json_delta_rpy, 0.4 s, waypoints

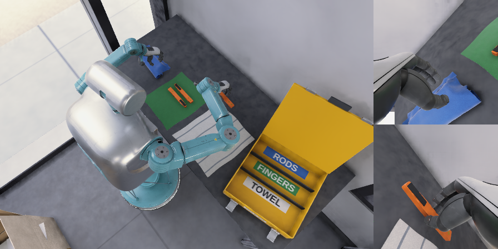R 588 -143 87, 4 -20 -98, 99 -9 6, 17, tips 15 29 124, 21 62 125, 3 61 126. L 479 290 92, 0 0 -100, -99 17 0, 36, tips 15 -21 124, 21 -72 126, 4 -73 125. Base. Camera -9 -535 1339, 24 30 -92, 71 -70 -4

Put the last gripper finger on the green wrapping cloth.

{"right": {"position": {"x": -81.1, "y": 141.6, "z": -8.9}, "rotation": {"roll": -0.1, "pitch": 0.0, "yaw": 0.5}, "grip": 0.02, "thumb": {"thumb_x": 0.9, "thumb_y": 15.7, "thumb_z": -4.6}, "index": {"index_x": 0.0, "index_y": -9.0, "index_z": -2.7}, "middle": {"middle_x": 0.5, "middle_y": -5.6, "middle_z": -2.3}}, "left": {"position": {"x": 0.2, "y": 0.4, "z": 0.6}, "rotation": {"roll": 0.0, "pitch": -0.1, "yaw": 0.1}, "thumb": {"thumb_x": 0.1, "thumb_y": 0.3, "thumb_z": 0.0}, "index": {"index_x": 0.0, "index_y": 0.1, "index_z": 0.0}}, "base": {"forward": -0.1, "left": 0.2, "turn_left": 0.0}}
